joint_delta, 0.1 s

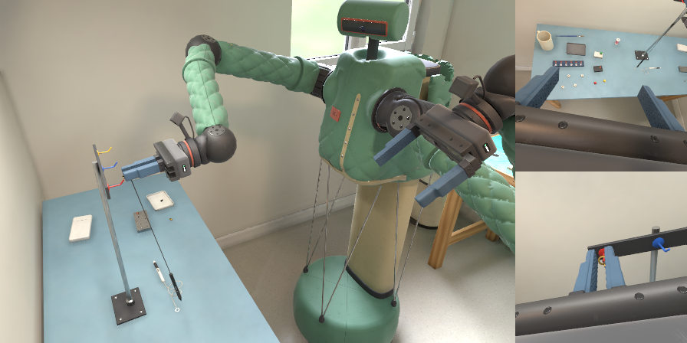R joints 110 1 -107 84 -156 76 102, 942 260 1272, 100 2 -9, 2 -100 1, 12. L joints 19 72 35 114 -92 97 7, 579 655 1369, 74 -19 -65, -23 -97 3, 110. Torso joints 675. Camera 1007 1002 1668, -39 -78 -50, -89 45 -1

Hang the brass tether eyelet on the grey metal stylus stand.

R511493473496496492530497 L499499501500499500500500
